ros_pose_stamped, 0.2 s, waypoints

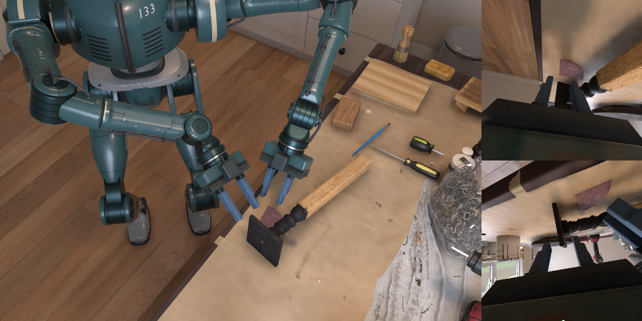R 537 216 98, 71 40 -57, -54 84 -8, 42. L 483 291 57, 42 -41 -81, 70 71 1, 34. Camera 1134 93 986, -64 12 -76, 19 98 0
right_pose: {position: {x: 0.5372, y: 0.2159, z: 0.0979}, orientation: {x: -0.269, y: 0.845, z: 0.095, w: 0.452}}
right_gripper: {position: 0.0424}
left_pose: {position: {x: 0.4828, y: 0.2914, z: 0.0572}, orientation: {x: 0.362, y: 0.879, z: -0.113, w: 0.288}}
left_gripper: {position: 0.0336}

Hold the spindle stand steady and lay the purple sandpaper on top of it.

right_pose: {position: {x: 0.5572, y: 0.2254, z: 0.0819}, orientation: {x: -0.269, y: 0.846, z: 0.095, w: 0.451}}
left_pose: {position: {x: 0.4902, y: 0.2820, z: 0.0372}, orientation: {x: 0.365, y: 0.878, z: -0.115, w: 0.287}}
